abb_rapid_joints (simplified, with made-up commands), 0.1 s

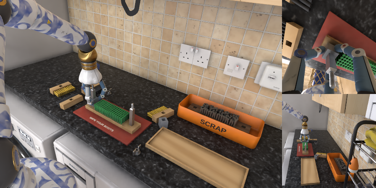R joints -61 46 -48 93 37 58 92, 508 229 51, 2 -3 -100, -1 -100 3, 27, tips 0 -18 145, 22 11 146, -19 11 146. Torso joints 572. Base. Camera 25 -342 526, 71 48 -51, 59 -81 6
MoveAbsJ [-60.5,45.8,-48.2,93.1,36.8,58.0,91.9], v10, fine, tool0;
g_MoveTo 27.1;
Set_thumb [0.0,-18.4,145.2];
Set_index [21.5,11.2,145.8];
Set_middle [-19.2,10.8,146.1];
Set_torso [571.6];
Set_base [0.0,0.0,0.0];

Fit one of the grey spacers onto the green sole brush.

MoveAbsJ [-60.6,45.8,-48.2,93.3,36.8,57.8,91.8], v20, fine, tool0;
g_MoveTo 26.5;
Set_thumb [0.0,-19.7,145.5];
Set_index [22.6,11.1,145.8];
Set_middle [-20.3,10.9,146.2];
Set_base [0.0,-0.1,0.0];
